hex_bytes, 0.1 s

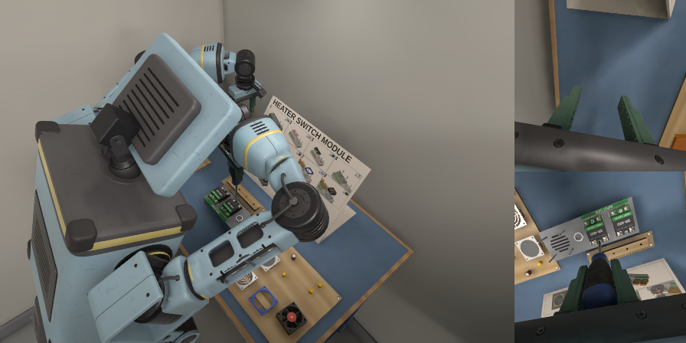R -35 770 640, 0 100 1, -54 -1 84, 29. L -16 847 1014, 1 100 0, -85 1 -52, 51. Base. Camera 973, 3 76 64, 100 -4 0

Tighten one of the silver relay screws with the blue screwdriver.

7F97F880C8067FAA7AFFD8008008008008008008A7800800800
